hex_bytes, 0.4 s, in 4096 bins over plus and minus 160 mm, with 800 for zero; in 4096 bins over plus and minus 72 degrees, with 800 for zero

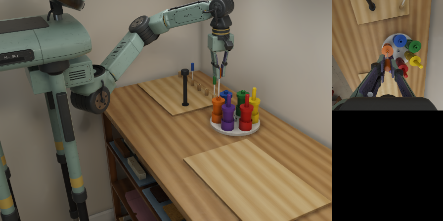R 185 523 1333, 0 100 0, 96 0 27, 13. Base. Camera 747, -2 45 89, 100 3 0

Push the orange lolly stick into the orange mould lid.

802802A32800800800EA4800800800
